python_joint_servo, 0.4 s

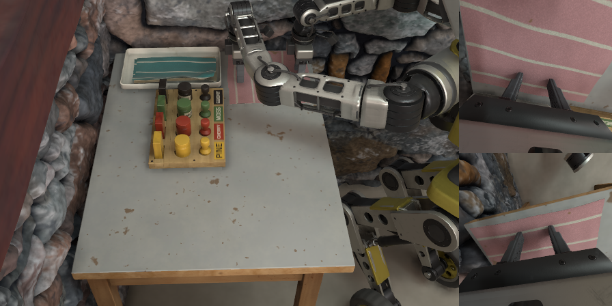R joints 94 -12 -99 57 -82 84 13, 467 113 15, 0 0 -100, -81 59 0, 51. L joints 82 33 -76 60 79 -95 -100, 575 256 15, 0 0 -100, -81 59 0, 50. Torso joints 231. Base. Camera -393 1030 1004, 54 -41 -74, -61 -80 0
right.servo_j([1.635, -0.201, -1.722, 0.987, -1.431, 1.470, 0.232])
right.gripper.move(0.051)
left.servo_j([1.429, 0.571, -1.324, 1.052, 1.387, -1.656, -1.738])
left.gripper.move(0.050)
torso.move(0.231)
base.move(0.000, 0.000, 0.000)

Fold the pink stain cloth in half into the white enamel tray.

right.servo_j([1.630, -0.202, -1.725, 0.983, -1.433, 1.466, 0.230])
left.servo_j([1.420, 0.572, -1.325, 1.051, 1.384, -1.647, -1.739])
